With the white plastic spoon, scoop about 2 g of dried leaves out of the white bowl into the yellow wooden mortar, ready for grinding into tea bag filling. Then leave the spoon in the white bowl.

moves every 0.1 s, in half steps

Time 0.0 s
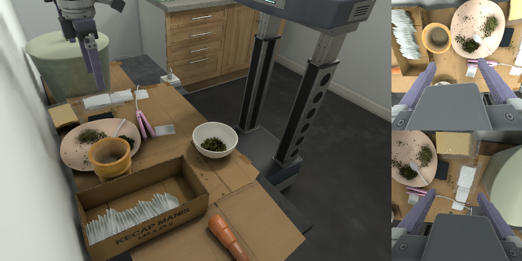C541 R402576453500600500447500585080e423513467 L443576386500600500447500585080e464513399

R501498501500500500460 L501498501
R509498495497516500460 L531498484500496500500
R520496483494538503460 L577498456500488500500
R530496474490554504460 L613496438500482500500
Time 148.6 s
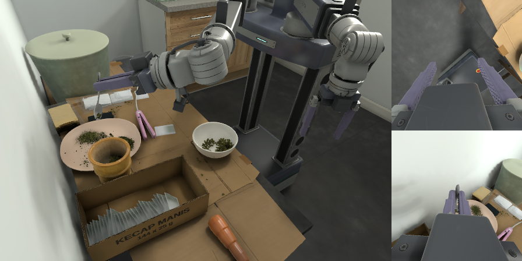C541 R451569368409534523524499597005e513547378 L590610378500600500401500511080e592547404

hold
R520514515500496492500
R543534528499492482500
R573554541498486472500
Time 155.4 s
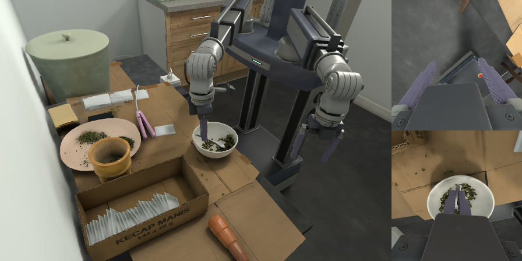C541 R512633398510600501484500599005e514570421 L590633378500600500401500511080e592570403

R503496506502500490500
R501496504502500490500
R499496504502500490500
R499496504500500492500
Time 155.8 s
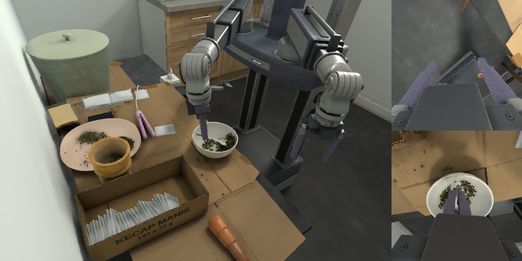C541 R513632399516599502484500599005e510570421 L590633378500600500401500511080e592570403

R501496504500500492500
R503494503503500492500
R500494503503500492500
R500494503502500490500
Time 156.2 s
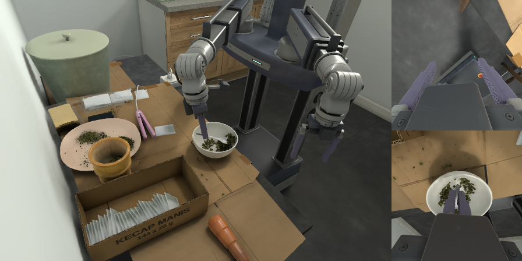C541 R513631399522597504484500599005e508570420 L590633378500600500401500511080e592570403

R497492503502500487500
R496488501502500482500
R494484500503500477500
R493480501503500475500
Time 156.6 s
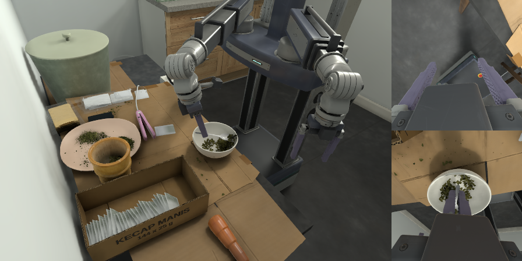C541 R513630399531595505484500599005e501570419 L590633378500600500401500511080e592570403

R489478500503500475500
R489476500505498476500
R490482501503500483500
R496492501502500493500
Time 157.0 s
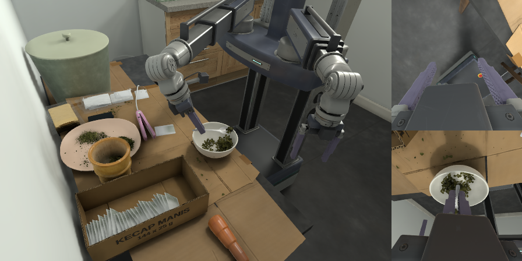C541 R511626399547588508483500599005e491570417 L590633378500600500401500511080e592570403

hold
hold
R499496501 L499496501
R499484501e500486500 L499484501e499486499
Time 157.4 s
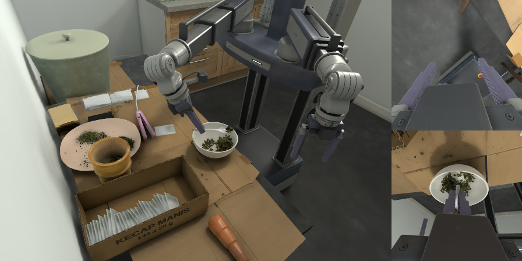C541 R511625399548588508483500599005e491570417 L590633378500600500401500511080e592570403

R499468501e500470500 L499468501e501470499
R499450501e497458500 L500450503e501458499
R499440501e493454498 L500438503e501454499
R500438503e494452500 L500436500e500452497
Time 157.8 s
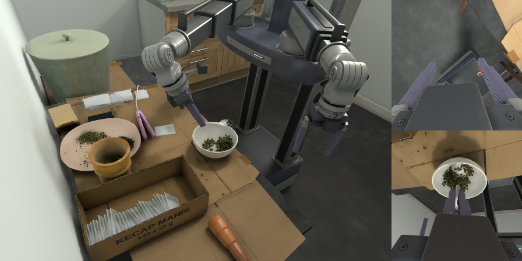C541 R510619399548587508483500599005e490562417 L590627378500600500401500511080e592562404

R500442503e497454500 L500440500e500454497
R500442500e497454500 L499438501e500454497
R500444500e500454500 L500438503e500454500
R499450501e503454500 L499444501e499454499
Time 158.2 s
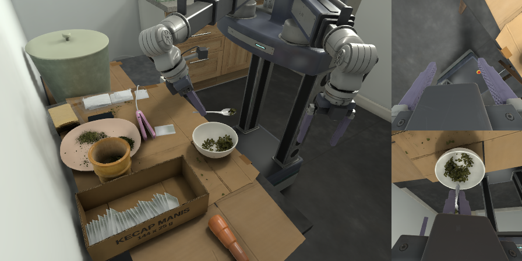C541 R511608399549587508483500599005e490552417 L590617378500600500401500511080e592552404

R499462501e508460503 L499458501e500460497
hold
hold
hold
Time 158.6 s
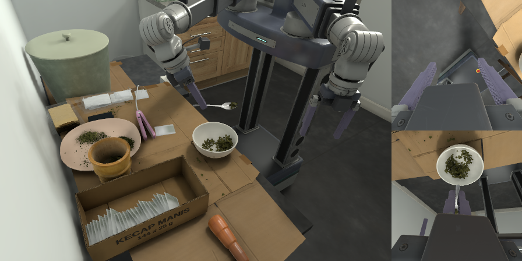C541 R510602399548587508483500599005e491547417 L590610378500600500401500511080e592547403

hold
R500498503
hold
R493498501500502500500
R483498500500506500500
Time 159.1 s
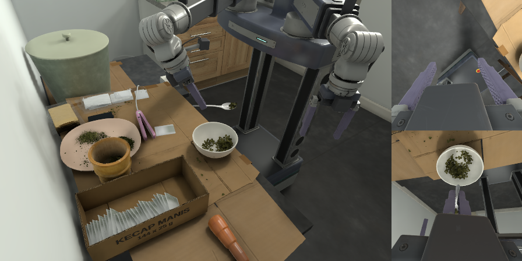C541 R510602399548588508484500599005e491547417 L590610378500600500401500511080e592547403

R462498498500512500500
R441498493499520501500
R421500490499526501500
R408500488500532503500
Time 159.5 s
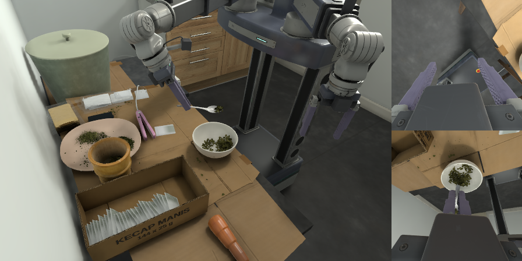C541 R499603397548588501497500600005e481547419 L590610378500600500401500511080e592547403

R405500488501534501500
R405500488501534501500
R405500488500534503500
R407500487500534503500
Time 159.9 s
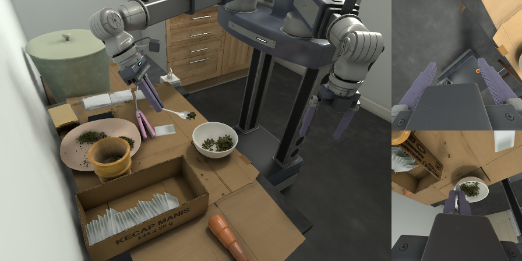C541 R477603394546588489524500597005e465547421 L589610378500600500401500511080e592547403

R410500487500536503500
R411500486500536503500
R414500486500534503500
R415500484500534503500
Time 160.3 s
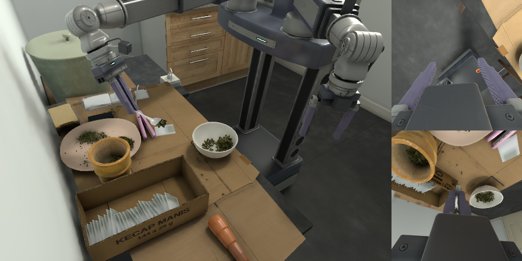C541 R462603391541589480544500590005e451547423 L589610378500600500401500511080e592547403

R415500484500536503500
R417498483501536501500
R420498483501534501500
R423498480500534503500
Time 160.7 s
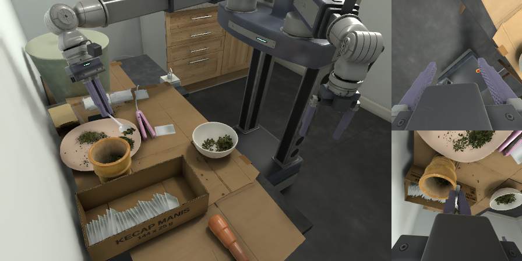C541 R442604387533589470567499574005e439547424 L589610378500600500401500511080e592547403

R435498482500528503500
R455498488500520503500
R476506492505508509500
R492516494512498519500
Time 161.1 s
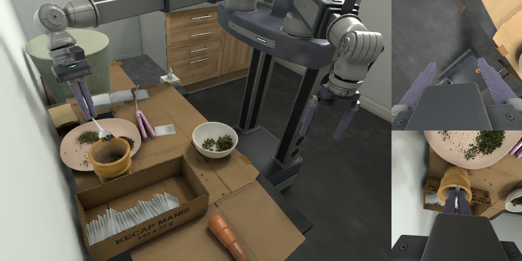C541 R434605384526591469576501566005e434547423 L589610378500600500401500511080e592547403

R500522489521490527500
R503524486525486534500 L501498501
R503520486528484537500
R504512487528484540500
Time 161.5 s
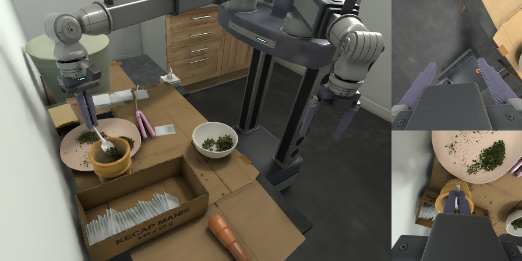C541 R435610381505599487568506573005e445547411 L590610378500600500401500511080e592547403

R506502486528482540500
R507494485528482540500
R507484485529482542500
R507476485529484542500
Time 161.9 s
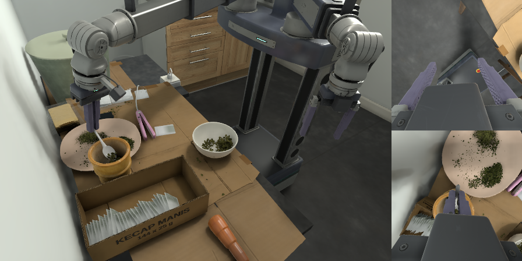C541 R436608377476597506555509583005e461547398 L590610378500600500401500511080e592547403

R510468485529486539500
R513458485528486540500
R516450485526484542500
R519442485526484542500
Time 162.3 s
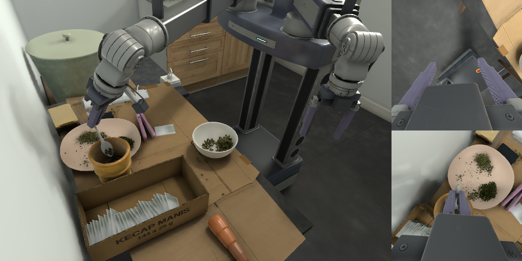C541 R439600374449584519544506590005e479547386 L590610378500600500401500511080e592547403

R522434485526486542500
R523426483525486543500
R527420485522486543500
R530414485520486544500
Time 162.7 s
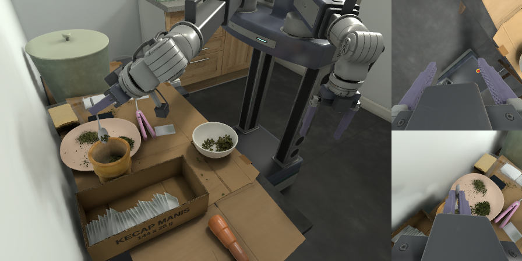C541 R444586370424560525533502594005e497547379 L590610378500600500401500511080e592547403

R534406487519484546500
R534402489519484546500
R526424492513488534500
R511460497
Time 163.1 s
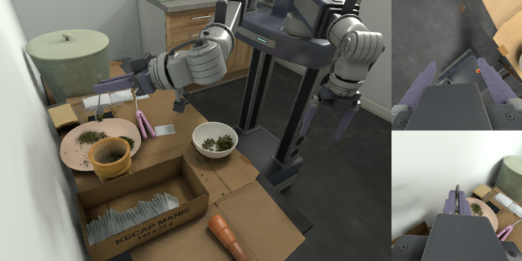C541 R451570368409535523524499597005e513547378 L590610378500600500401500511080e592547404

R499486501501500504500
R497496503
hold
hold
